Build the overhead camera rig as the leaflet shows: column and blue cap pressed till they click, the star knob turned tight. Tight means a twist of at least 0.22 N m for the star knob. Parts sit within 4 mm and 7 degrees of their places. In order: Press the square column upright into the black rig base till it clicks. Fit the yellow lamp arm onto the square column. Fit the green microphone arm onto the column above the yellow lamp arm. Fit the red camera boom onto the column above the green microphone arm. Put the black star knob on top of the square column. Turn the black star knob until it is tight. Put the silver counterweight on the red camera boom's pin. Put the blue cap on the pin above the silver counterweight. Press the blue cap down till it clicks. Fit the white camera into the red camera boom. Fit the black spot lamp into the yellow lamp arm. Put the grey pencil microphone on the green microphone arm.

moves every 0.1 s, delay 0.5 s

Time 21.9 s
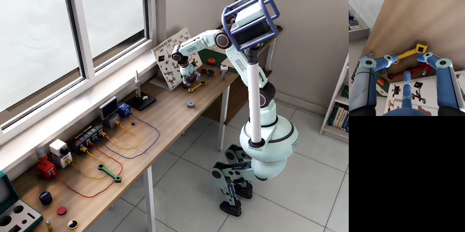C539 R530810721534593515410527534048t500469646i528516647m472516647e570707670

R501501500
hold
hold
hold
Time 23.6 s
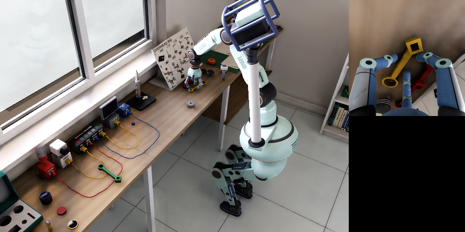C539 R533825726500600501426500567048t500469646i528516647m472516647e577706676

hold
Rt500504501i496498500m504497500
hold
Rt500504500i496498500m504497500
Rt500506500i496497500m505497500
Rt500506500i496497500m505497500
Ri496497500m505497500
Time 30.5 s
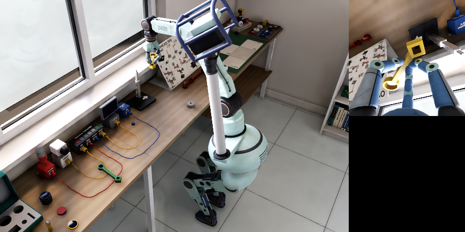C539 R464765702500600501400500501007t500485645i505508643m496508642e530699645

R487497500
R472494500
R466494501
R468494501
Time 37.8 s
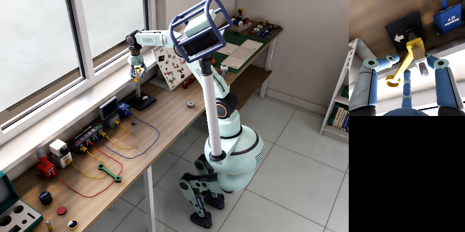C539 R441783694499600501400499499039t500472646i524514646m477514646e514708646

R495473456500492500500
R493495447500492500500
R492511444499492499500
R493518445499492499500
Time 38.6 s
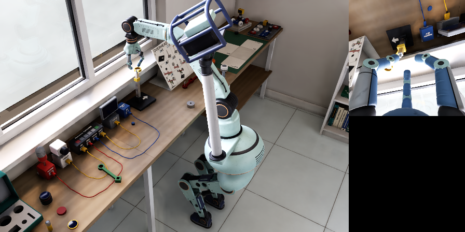C539 R439756676498600502401498484039t500472646i524514646m476514646e518701637

R493520445499492500500
R493520445499492500500
R493520446499493500500
R492521444499492500500
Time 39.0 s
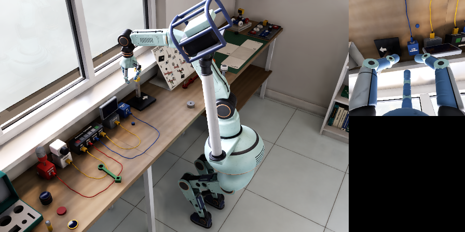C539 R436765652499600501404499473039t500472646i524514646m476514646e520698629

R493521445499492500500
R493520445499492500500
R493520446499492500500
R493520446500492500500
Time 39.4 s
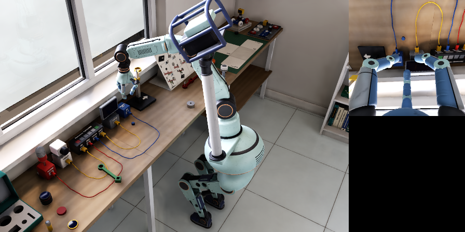C539 R433774627499600501408500461039t500472646i524514646m476514646e519697622

R493520445500492501500
R493521444499492501500
R493521444499493500500
R493521445499493500500
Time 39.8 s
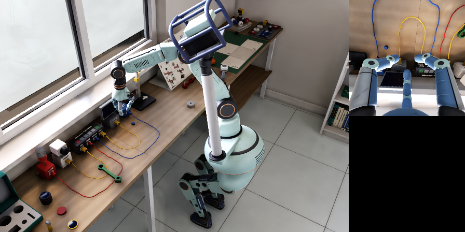C539 R430783603500600501413500451039t500472646i524514646m476514646e514700615

R493521445499492500500
R493520445499492500500
R493520446500492500500
R493522445500492500500
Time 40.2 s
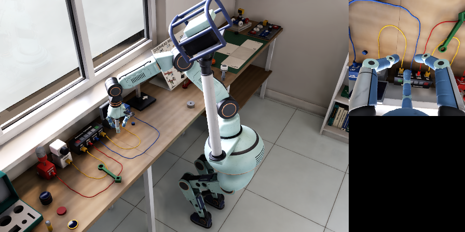C539 R427792579499600501420500440039t500472646i524514646m476514646e506706605

R494522452499493500500
R495521463499495501500
R497518478499497501500
R499514490
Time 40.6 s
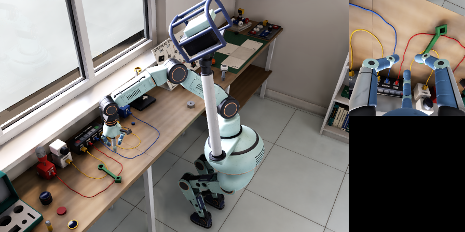C539 R423801555500600501427500432039t500472646i524514646m476514646e498716592

R499508498
R500504501
R500501501
hold
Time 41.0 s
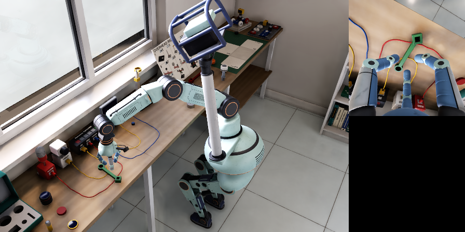C539 R421810534500600501434501424039t500472646i524514646m476514646e493729578

hold
hold
R500505501
R500511502
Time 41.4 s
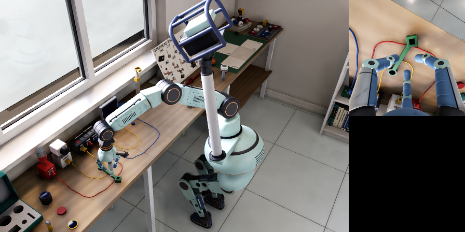C539 R420815531500600500435500424039t500472646i524514646m476514646e492732577

R500518502
R500521501
R500519500
R500514500
R500510500500500499500
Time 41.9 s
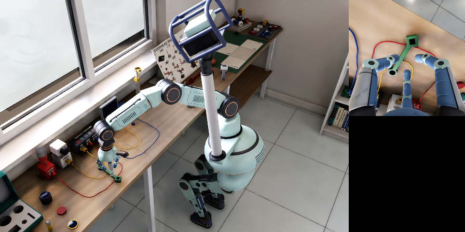C539 R420815531499600500435500424039t500472646i524514646m476514646e492732577

R500506500
hold
hold
hold
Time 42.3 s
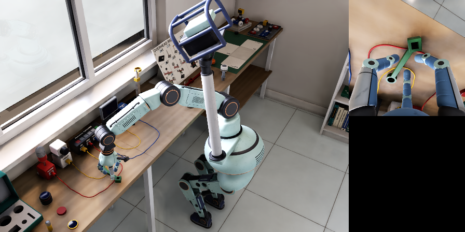C539 R420824532500600500435500424039t500472646i524514646m476514646e490735577

hold
hold
hold
Rt500505500i496498500m503498500
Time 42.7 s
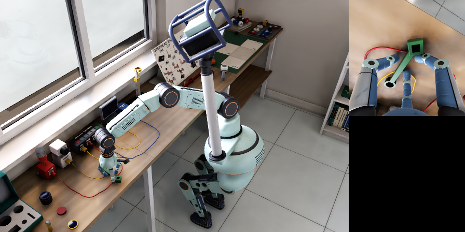C539 R420827532500600500435500424039t500472646i524514646m476514646e489736576

hold
Ri496498500
Rt500505500i496497500m503498500
hold
Rt500504500i496498500m503498500
Rt500505500i496498500m503498500
Ri496498500
Rt500499500i496497500m503498500
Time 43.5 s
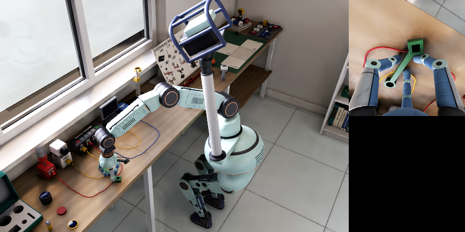C539 R420826532500600500435500424032t500477646i521512646m479513646e490736576

Rt500499500i498498500m499500501
Rt500518491i480487487m520488488
Rt500535476i464478466m537478467
Rt500543463i458474447m544474448
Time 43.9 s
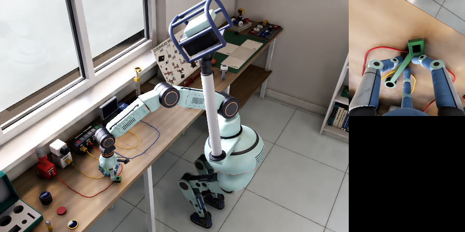C539 R420826532500600500435500424024t500482647i517510646m482511646e490736576

Rt500541465i465474454m535475457
Rt500541466i465474454
Rt500540467
hold
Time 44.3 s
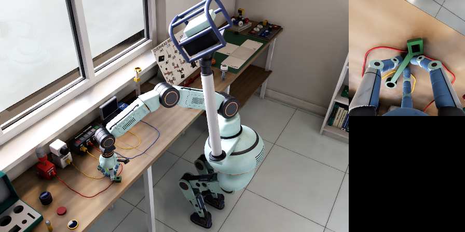C539 R420826532500600500435500424017t500482646i512508646m485509646e490736576

R500498500
R500487502
R502474508500502500500
R506468525500509500500
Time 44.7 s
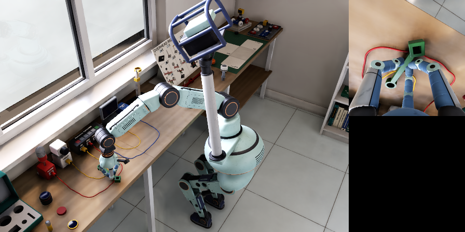C539 R420827532500600500435500424007t500486645i504509642m495509641e490736576

R510468543500517500500
R512471553501521500500
R513475555501523500500
R513477555500523500500
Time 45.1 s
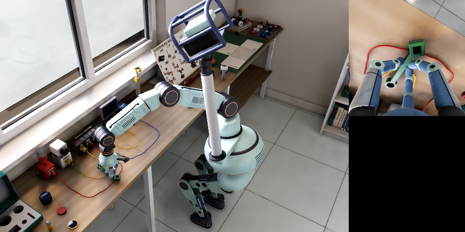C539 R420823533500600500435500424007t500486645i504509642m495509641e490735577

R513477555500523500500
R514476556501523499500
R513477555501523499500
R513477554501523499500
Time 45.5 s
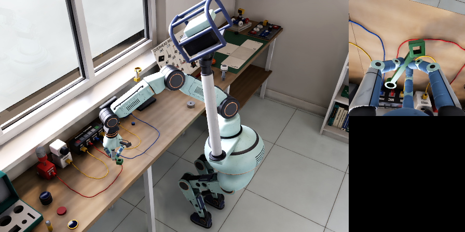C539 R425810552500600500418500443007t500486645i504509642m495509641e496720588

R513476555501523500500
R513477555501523500500
R513477556500523499500
R513477556500523499500
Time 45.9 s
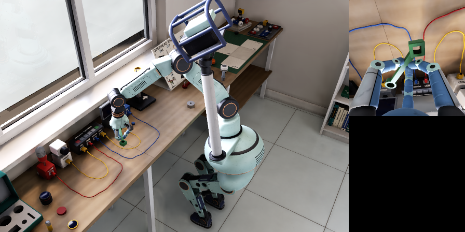C539 R431799576500600500403500475007t500486645i504509642m495509641e506706603

R513477555501522500500
R513477554501523500500
R514477555501523499500
R513477555501523499500
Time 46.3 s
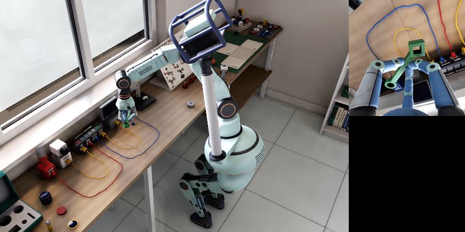C539 R437789600500600501401500511007t500486645i504509642m495509641e516698614

R513477555501523500500
R513477556501523500500
R513477555501523499500
R513477556501523499500
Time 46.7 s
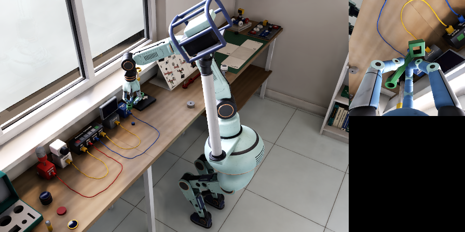C539 R443779625500600500410500545007t500486645i504509642m495509641e526694621

R513478555501522500500
R513478556501523500500
R513481555501522499500
R511491547501519499500
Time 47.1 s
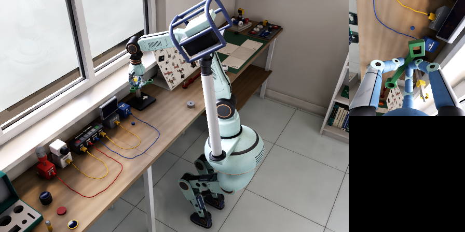C539 R449769649501600500431500573007t500486645i504509642m495509641e531692626

R509500537501515500500
R505506522501510500500
R502508509501506500500
R500506502
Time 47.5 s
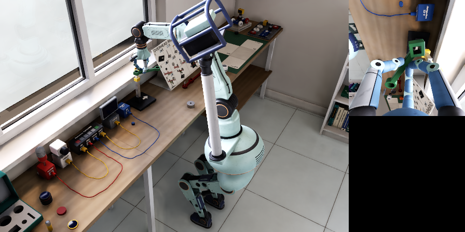C539 R455759673501600500460500592007t500486645i504509642m495509641e531693631

hold
R500501500
hold
hold
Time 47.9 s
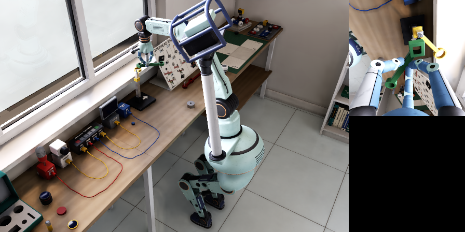C539 R458759687501600500480500598007t500486645i504509642m495509641e529696637

hold
hold
hold
hold
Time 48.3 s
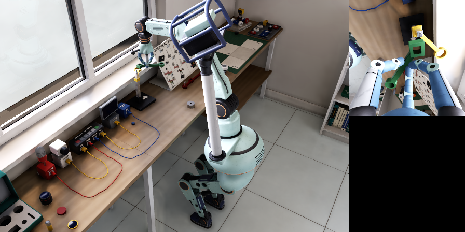C539 R458760687501600501481500598007t500486645i504509642m495509641e528696637

hold
R496502499
R492504499
R490507499500499499500
R489509499500498500500
R491512499500498500500
R494514499
R497512499
R499510500
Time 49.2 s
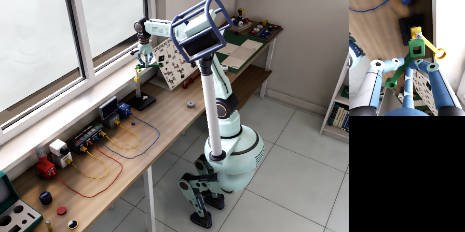C539 R457761687502600501481500598007t500486645i504509642m495509641e527696638

R500507500
R500504500
hold
R500500500
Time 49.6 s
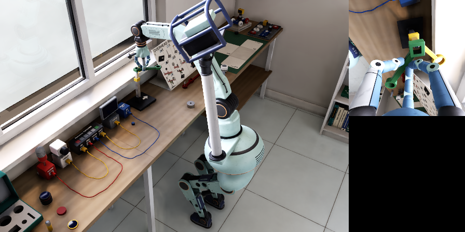C539 R453766687502600501478500598007t500486645i504509642m495509641e524698639

hold
hold
R500500500
R500501500
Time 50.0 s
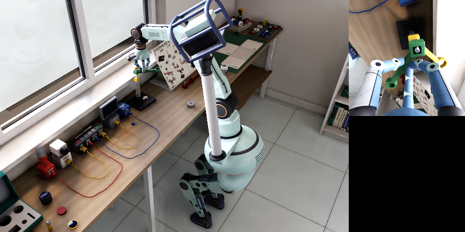C539 R453770687502600501478500598007t500486645i504509642m495509641e524699639

R500502500
R500504500
R500505500
R500505500
R500505500
R500505500
R500505500
R500505500
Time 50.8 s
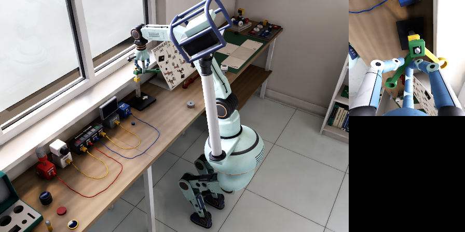C539 R453771687502600501478500598007t500486645i504509642m495509641e524699639

R500505500
R500504500
R500504500
R500505500
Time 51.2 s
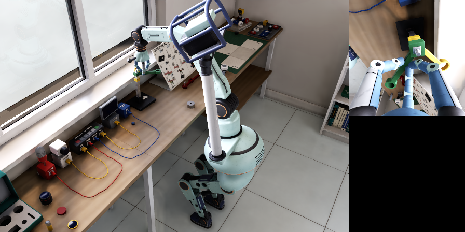C539 R453773687502600501478500598007t500486645i504509642m495509641e523699639

R500505500
R500505500
R500504500
hold
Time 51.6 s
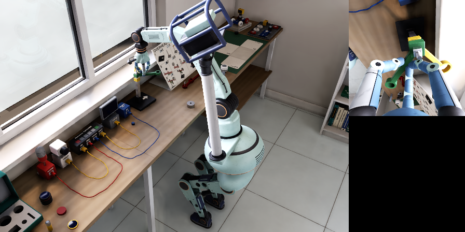C539 R453775687502600501479500598007t500486645i504509642m495509641e523699639

hold
hold
Rt500523486i478484481m520484482
Rt500499500i499500500m501500500
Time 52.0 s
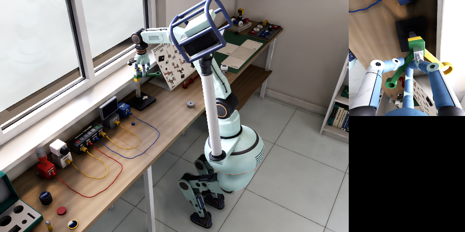C539 R453777687502600501479500598007t500486645i504509642m495509641e523699640

Rt500498500i501501500m499501500
Rt500496500i503502500m497502500
Rt500491500i510504501m491503501
Rt500488500i513504502m488503503
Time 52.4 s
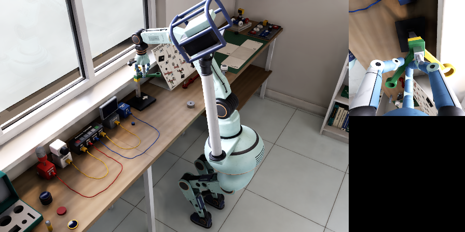C539 R453778687502600501479500598007t500486645i504509642m495509641e523699640

Rt500491501i514503503m487503504
Rt500496501m490502503
Ri506500502m493501502
Ri504500502
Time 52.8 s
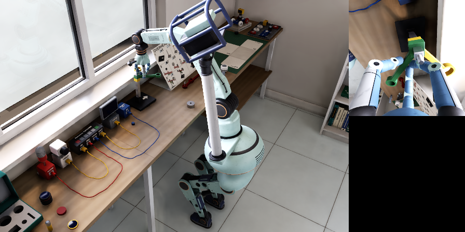C539 R453778687502600501479500598014t500482645i507511643m492511642e523699640

R500493500i504499501
R500480500i504499501m499500501
R509472508500497500500i502499500
R524474521500494500500
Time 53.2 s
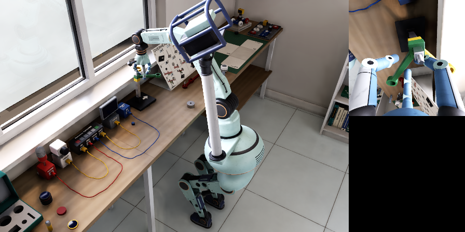C539 R453778687502600501479500598037t500472646i521515645m479514645e523699640

R536486532500492500500i499500500
R542501536500490500500
R544512537500490500500
R543516537500490500500
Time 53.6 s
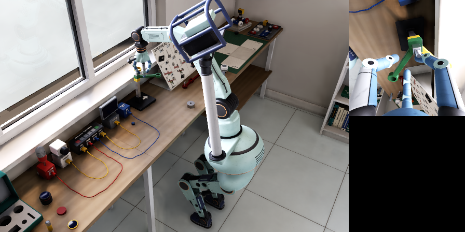C539 R453772687502600501478500598040t500472646i525514647m476514646e523699639

R543517537500489499500
R543518537500489499500
R542517537500490499500
R543517537500490500500
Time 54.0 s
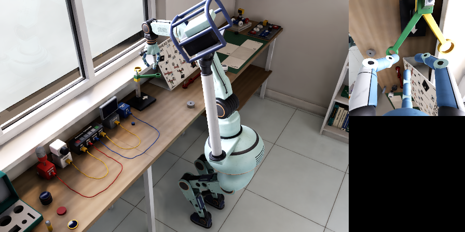C539 R469768701501600501465500594040t500472646i525514647m476514647e530696641

R543518537500490500500
R543517537501490499500
R542517538501489499500
R542517537500489500500
